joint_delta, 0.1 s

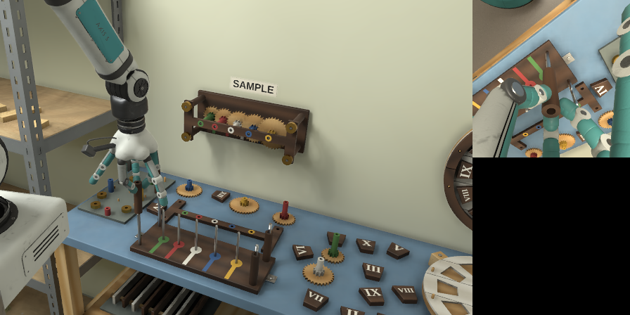R joints 22 9 135 2 31 -10, 417 -138 189, 8 -1 -100, 97 -25 8, 13, tips 0 -13 146, 100 -32 140, 8 12 146, -10 13 146, -89 -29 145. Torso joints 778. Base. Camera -422 -462 688, 90 10 -43, 14 -99 6

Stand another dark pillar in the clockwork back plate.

R495517500490486513487t500514491i501500500m491489492r509490493l499500500 B500500500
